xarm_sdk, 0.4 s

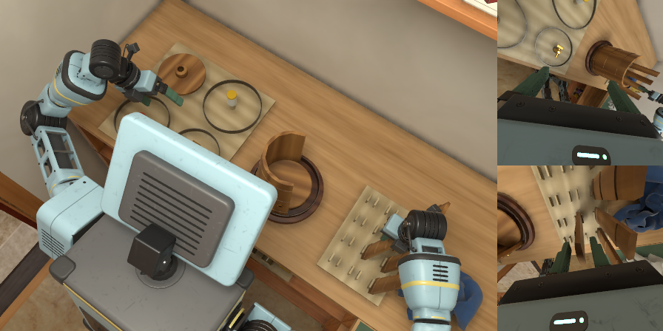R 456 -403 1088, 0 7 -100, 0 -100 -7, 36. L 393 310 1217, 25 -42 -87, 26 -84 48, 110. Base. Camera 22 -234 2292, 30 21 -93, 57 -82 0
right.set_servo_cartesian([456.4, -403.0, 1088.5, -175.7, 0.1, -0.1])
right.set_gripper_position(276)
left.set_servo_cartesian([392.5, 309.7, 1217.1, 151.3, -5.9, 20.5])
left.set_gripper_position(850)
base.move(0.0, 0.0, 0.0)

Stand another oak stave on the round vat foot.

right.set_servo_cartesian([456.5, -403.1, 1088.6, -175.7, 0.0, -0.1])
right.set_gripper_position(0)
left.set_servo_cartesian([392.6, 309.6, 1217.0, 151.3, -5.8, 20.5])
base.move(-0.2, -0.1, 0.0)
